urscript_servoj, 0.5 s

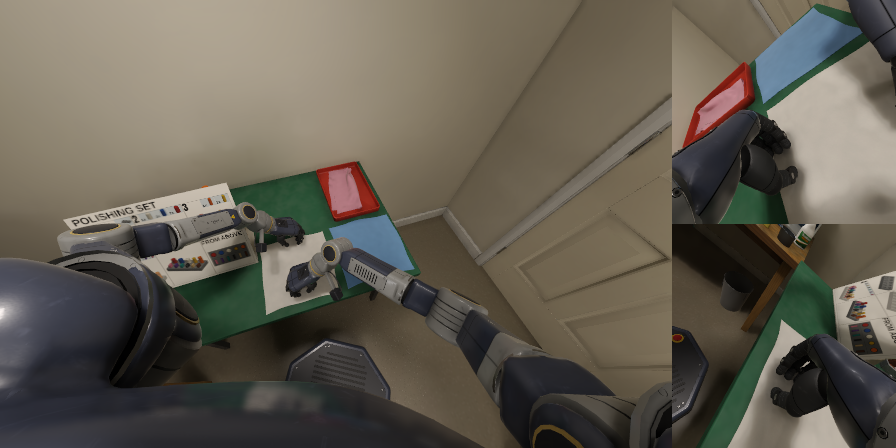R joints -10 35 -67 58 70 -57 -69, 304 169 15, -2 2 -100, -45 89 3, 19, tips 16 30 124, 21 63 125, 4 64 125, -13 63 122, -28 65 109. L joints 62 63 -120 67 -62 32 106, 470 262 16, 0 0 -100, -54 84 0, 26, tips 14 -26 124, 21 -68 125, 4 -67 125, -12 -68 121, -28 -70 109. Torso joints 685. Base. Head 12 56. Camera 103 16 755, 55 12 -83, 21 -98 0
servoj([-0.1716, 0.6094, -1.1623, 1.0152, 1.2149, -0.9932, -1.2029]) # right
rq_move(206) # right
set_thumb([0.016, 0.030, 0.124]) # right
set_index([0.021, 0.063, 0.125]) # right
set_middle([0.004, 0.064, 0.125]) # right
set_ring([-0.013, 0.063, 0.122]) # right
set_little([-0.028, 0.065, 0.109]) # right
servoj([1.0855, 1.0920, -2.0940, 1.1640, -1.0834, 0.5586, 1.8466]) # left
rq_move(186) # left
set_thumb([0.014, -0.026, 0.124]) # left
set_index([0.021, -0.068, 0.125]) # left
set_middle([0.004, -0.067, 0.125]) # left
set_ring([-0.012, -0.068, 0.121]) # left
set_little([-0.028, -0.070, 0.109]) # left
set_torso([0.685])
set_base([0.000, 0.000, 0.0000])
set_head([0.2102, 0.9770])

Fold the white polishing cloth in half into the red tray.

servoj([-0.1516, 0.5997, -1.1621, 1.0154, 1.2183, -0.9995, -1.2260]) # right
rq_move(239) # right
set_thumb([0.015, 0.037, 0.124]) # right
set_index([0.021, 0.056, 0.126]) # right
set_middle([0.004, 0.056, 0.126]) # right
set_ring([-0.013, 0.057, 0.122]) # right
set_little([-0.028, 0.058, 0.109]) # right
servoj([1.0849, 1.0929, -2.0940, 1.1640, -1.0833, 0.5588, 1.8475]) # left
rq_move(185) # left
set_thumb([0.015, -0.026, 0.124]) # left
set_middle([0.004, -0.068, 0.125]) # left
set_little([-0.028, -0.071, 0.109]) # left
set_base([0.000, 0.000, 0.0001])
